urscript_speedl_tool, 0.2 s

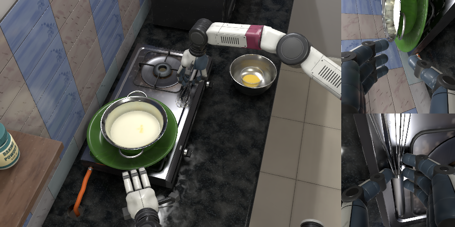R 21 1219 1105, -17 98 -2, -94 -16 29, 13, tips 0 -17 144, 23 15 147, 0 14 147, -23 14 147. L -142 1072 599, -25 37 89, 11 93 -36, 30, tips 0 25 145, 23 -23 147, 0 -23 146, -23 -22 146. Camera 1309, -3 79 61, 100 4 0

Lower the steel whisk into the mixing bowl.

speedl(in_tool([0.000, 0.000, 0.000, 0.00, 0.00, 0.00]), a=5) # right
rq_move(255) # right
set_thumb([0.000, 0.000, 0.000]) # right
set_index([0.000, 0.000, 0.000]) # right
set_middle([0.000, 0.000, 0.000]) # right
set_ring([0.000, 0.000, 0.000]) # right
speedl(in_tool([0.000, 0.000, 0.000, 0.00, 0.00, 0.00]), a=5) # left
rq_move(194) # left
set_thumb([0.000, 0.000, 0.000]) # left
set_index([0.000, 0.000, 0.000]) # left
set_middle([0.000, 0.000, 0.000]) # left
set_ring([0.000, 0.000, 0.000]) # left
